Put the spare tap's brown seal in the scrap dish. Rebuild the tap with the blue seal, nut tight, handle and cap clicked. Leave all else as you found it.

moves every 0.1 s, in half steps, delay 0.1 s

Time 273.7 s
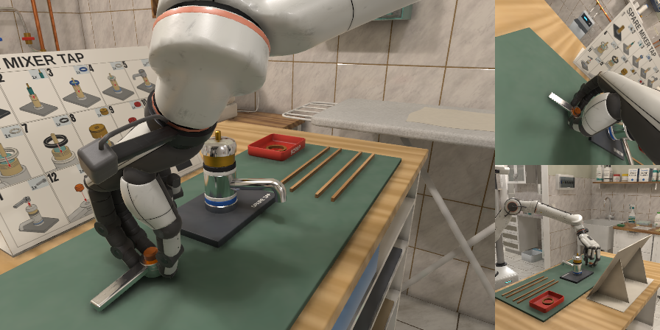C521 R469565345509599513418500557026t521542677i534590678m509589679r486557594l470555585e593476339

Ri500495500
Rt500508498i500498499m500496498
Rt502522495i499494498m499490497r500500496l500501497
Rt502523494i498493497m499490497l501500496
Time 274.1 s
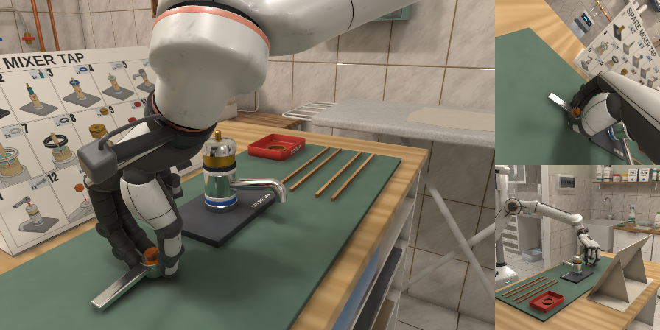C521 R469565345509599513418500557025t521541676i534587678m509588677r486557594l470555584e593476339

Rt502523493i498491497m499489496r500500496l501501496
Rt502523493i498489496m500488495r500500496l501501496
Rr500500496
Rr500501496l500501497
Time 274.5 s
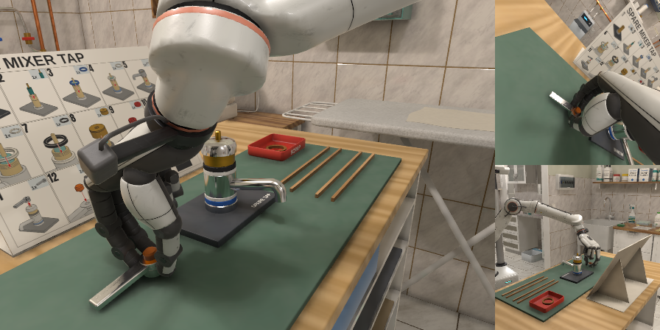C521 R469565345509599513418500557022t522544676i534588678m509588678r486557588l470557579e593476339

Rr500501496l500501497
R504494500
R504478500r499501496l500501497
R502460500
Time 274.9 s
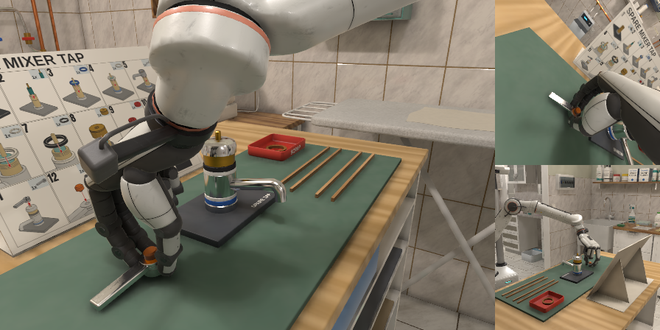C521 R469565345509599513418500557022t522544676i534588678m509588678r486558584l470558576e593476339

R502444500t502524492i498488496m499487494r499501497l500501497
R504436502t502523493i498489497m499488495r500502498
R506434508498496500500t502524492i498488496m499487495
R509440516498488500500t502528490i497487495m500486494r500502499
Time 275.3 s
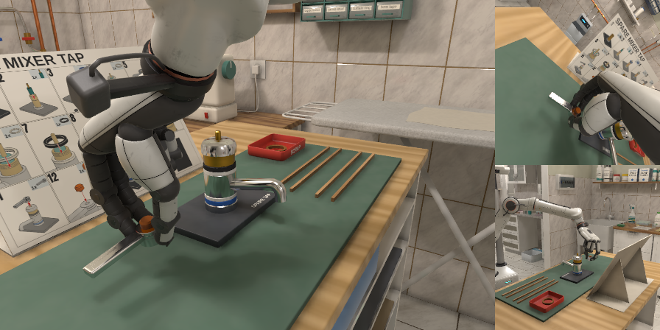C521 R470553345509599513418500557022t522544676i534588678m509587677r486560580l469559573e595475339

R513444525496470500500t503531489i497485494m500484493
R519446529494452500500t503532489i497484495
R520450535492446502500
R522456539492448502500
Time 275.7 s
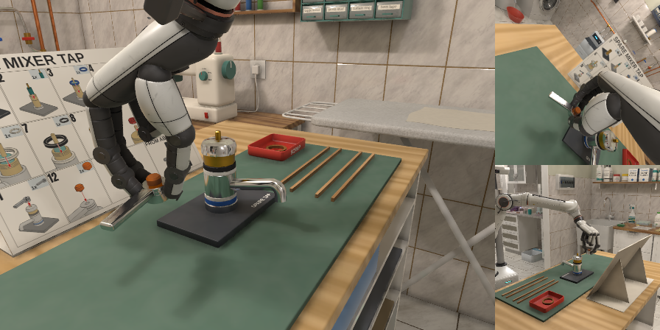C521 R472541351506599512406502533022t522544676i534588678m509587677r486561580l469559572e603469344

R522458541492452502500
R520458539490452501500
R520460539490452501500
R520462539492454502500
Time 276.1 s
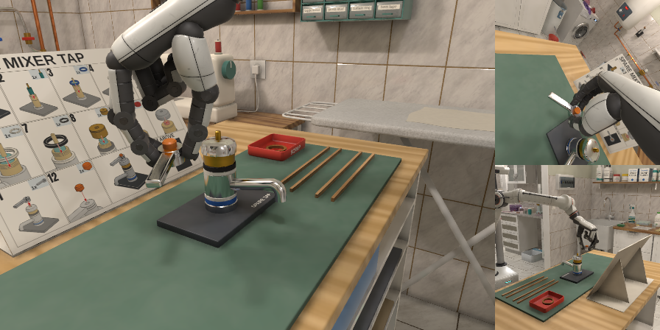C521 R476533359502600509400502495022t522544676i534587678m509587677r486561580l469559572e611465350

R520466539492454500500
R522468543492450500500
R524474549490446498500
R525478555490444498500
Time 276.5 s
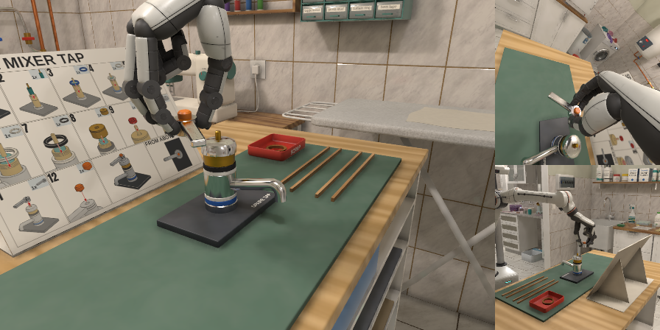C521 R480526367498600505409501459022t522544676i534587678m509587677r486561580l469559572e610466356

R529488562492442496500
R531496560492442494500
R527508553492448492500
R520520541494460492500
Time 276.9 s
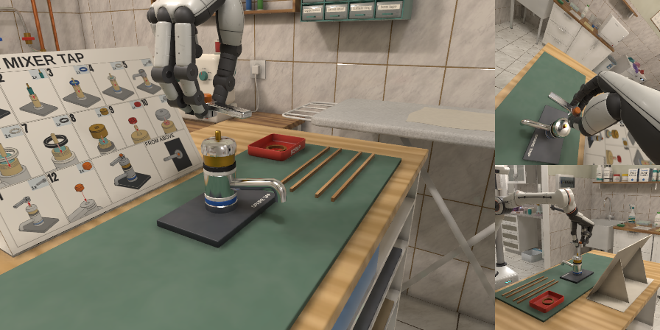C521 R486523380499600500435499424022t522544676i534587678m509587677r486561580l469559572e600473367

R513530523496478494500
R509530510
R506516502
hold
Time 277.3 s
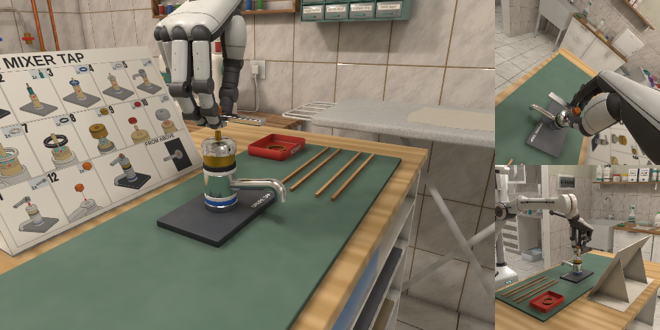C521 R488529384501600498447499415022t522544676i534587678m509587677r486561580l469559572e593480373

hold
R504502500500496498500
R504508500500492500500
R502512500
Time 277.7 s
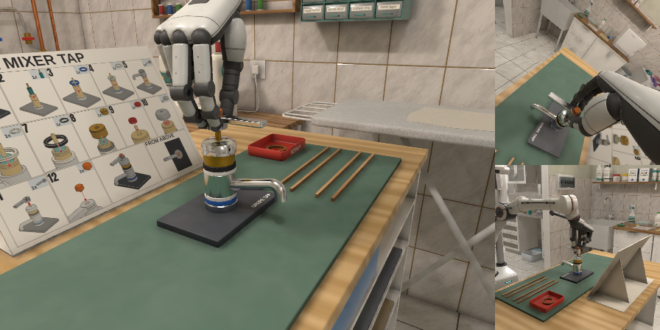C521 R488530385502600499449500414022t522544676i534587678m509587677r486561580l469559572e592481373

R504512500
hold
hold
hold
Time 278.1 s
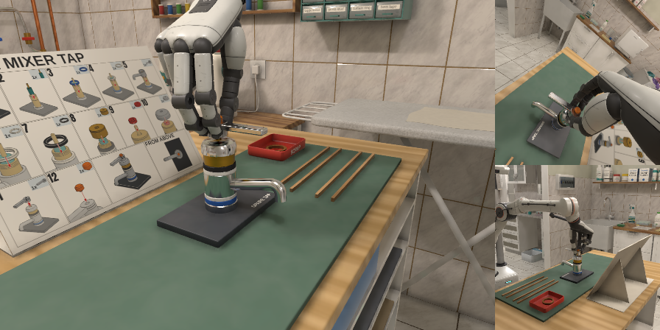C521 R488533385502600499450500413022t522544676i534587678m509587677r486561580l469559572e592481373

R502502500t501516495i499492497m499491496
R502506500t500499500i500499500m500499500
Ri500501500m500501500
R504496500t500499500i500502500m500502500
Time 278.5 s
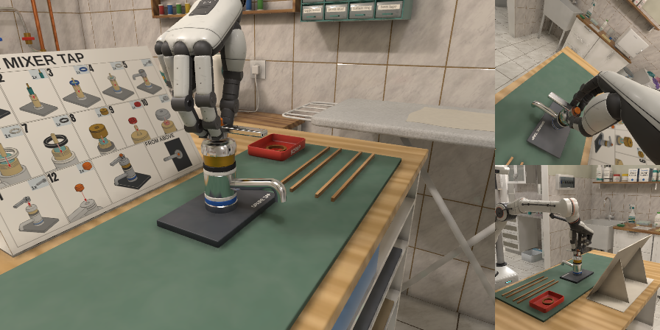C521 R488534385502600498450500414024t522542677i534588678m509588678r486561580l469559572e592481373

R504486500502502502500t500499500i500503500m500503500
R504474500502504502500i500503500m500503500
R504468498502504502500t500498500i499502500
R504472498502504502500t500499500r500499502l501498503
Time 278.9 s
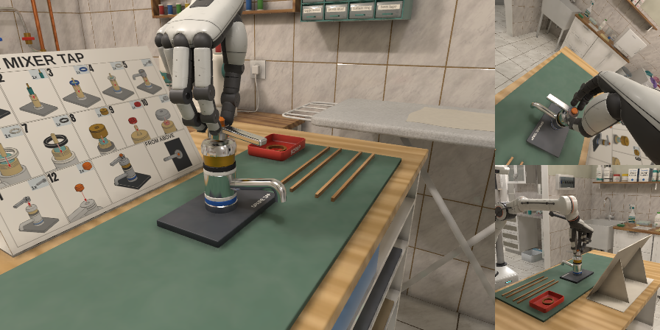C521 R488530385501600499448500414029t522541677i534592678m509591678r486561580l469559572e593480373

R504484498r500499505l500498505
R504494500500502502500r500498505l501496506
R502498500m500501500r500498509l501498507
Rl501500505
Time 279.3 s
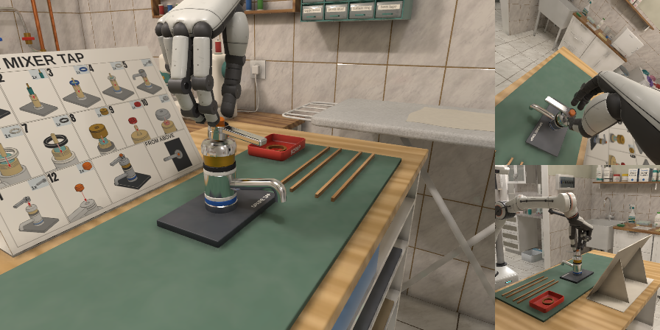C521 R488528385500600500446500416031t522540677i533592678m509592678r486559585l469556578e594479372

Rt500503500i500497500m500497500r500499508l501500506
Rt500505500i500495500m500495500
Ri500495500
Rt499504500i500495500m500495500
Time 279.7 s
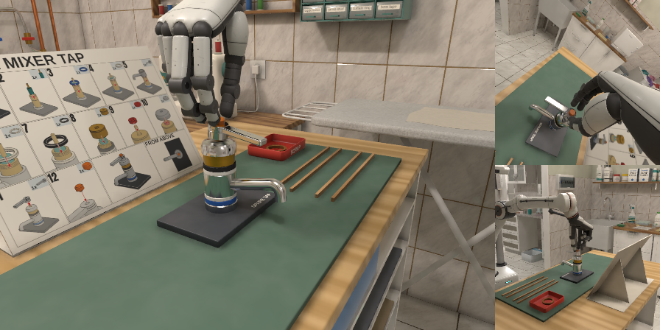C521 R488527385500600500446500416024t522543677i533589678m509589678r486557594l470555585e594479372

Rt499504500
Rt500504499i500498499m500498499r500500499l500500499
Rt501513497i499493498m499494498r500500496l500501497
Rt500501500i500499500m500499500r500500499l500501500
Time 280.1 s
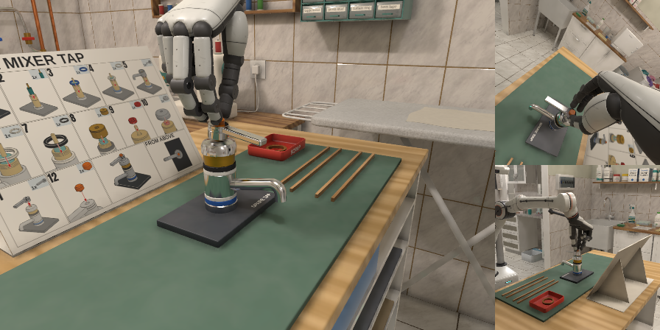C521 R488527385500600500446500416015t521548676i533584678m509585677r486557594l470555584e594479372

Rt501507498i500496499m500496499r500500498l500501499
Rt499494502i501504501m500503501r500500502l500500502
Ri501503501
hold
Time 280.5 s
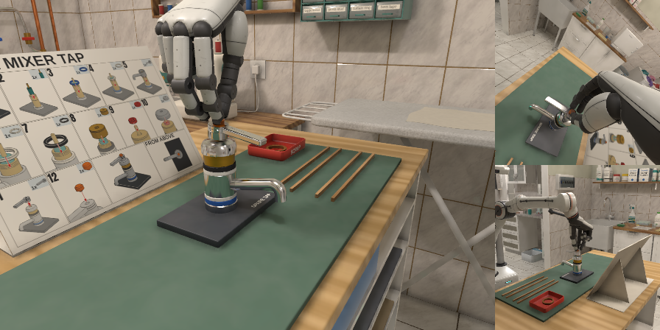C521 R488527385500600500446500416009t522552676i533583677m509583677r486557592l469556584e594479372

hold
R504504500
R504512500
R502514500
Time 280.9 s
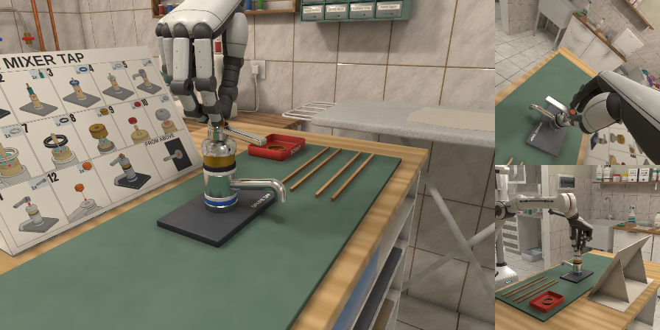C521 R488529385500600500446500416015t521548677i534585678m509585677r486557593l469556585e594479372

R502514500
R504516500t501500500
R504520500
R502520500
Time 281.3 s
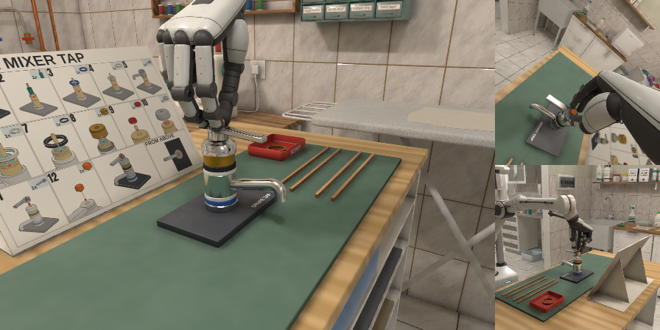C521 R488530385499600500446500416016t520548677i534585678m509585677r486557593l469556585e595478372

Rt502501500m501500501
hold
hold
R504504500t503495499i499506499m500507501
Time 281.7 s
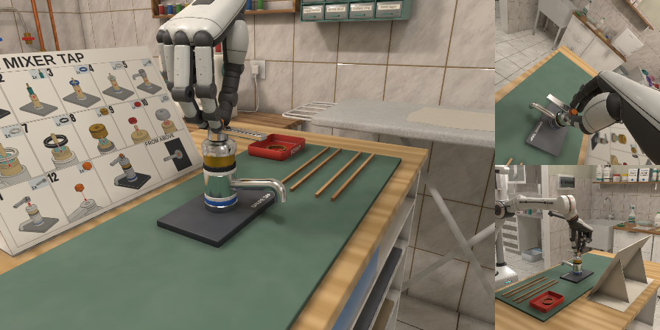C521 R488530385499600500446500416016t520547677i534585678m509584677r486557593l469556585e595478372

R504486500t503488500i499513499m500515501
R508462500t503480500i499518499m500521500
R514440501500502500500t500480500i500518500m500518499
R530442503500520500500t499489500i501510501m500509500
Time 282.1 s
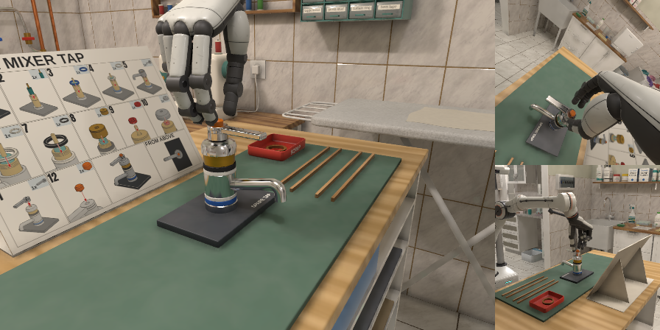C521 R489525385500600500446500416047t523533677i533600677m509602678r486557593l469556585e595479372

R546456506500538500500
R562464509500548500500t499500500
R568470509500552500500
R566474507502548502500
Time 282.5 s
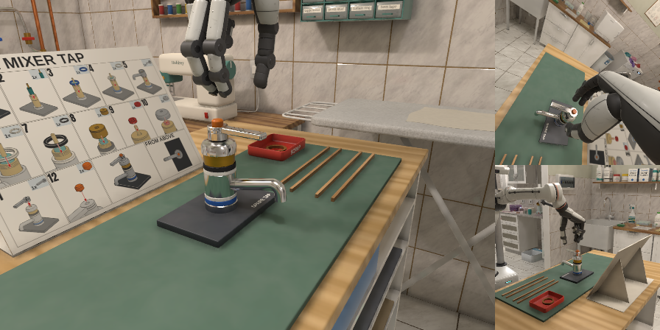C521 R499516386501600499424500435061t522525676i534607678m509608678r486557593l469556585e609468367

R560476507502542502500
R546480506500532500500
R530488503502520498500
R516494501502510498500
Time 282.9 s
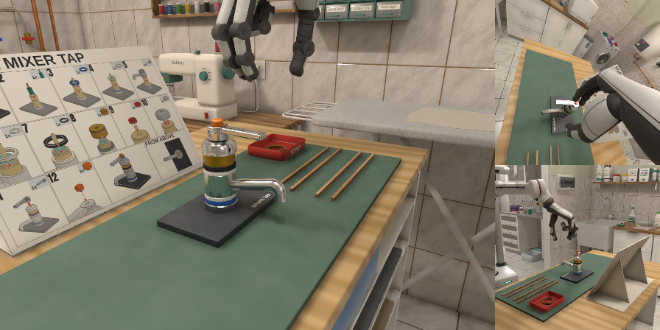C521 R510512388500600499408499460061t522525676i534607678m509608678r486557593l469556585e628460358

hold
hold
hold
hold
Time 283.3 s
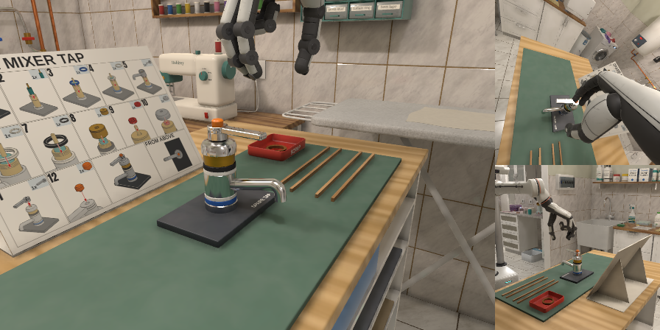C521 R511512388500600500407500462061t522525676i534607678m509608678r486557593l469556585e630459357

hold
hold
hold
hold
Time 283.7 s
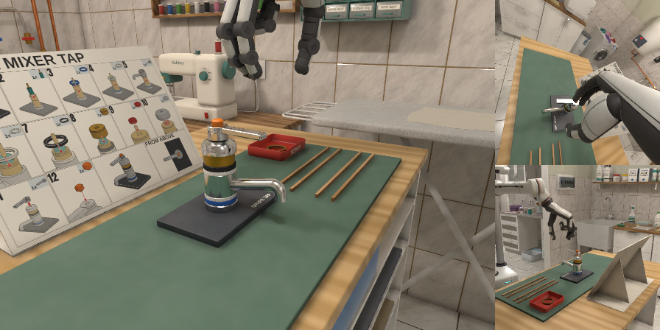C521 R511512388500600500407500462061t522525676i534607678m509608678r486557593l469556585e630459357

hold
hold
hold
hold
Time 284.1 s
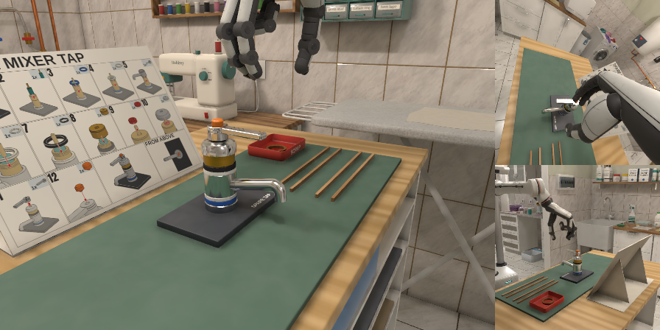C521 R511512388500600500407500462061t522525676i534607678m509608678r486557593l469556585e630459357

done
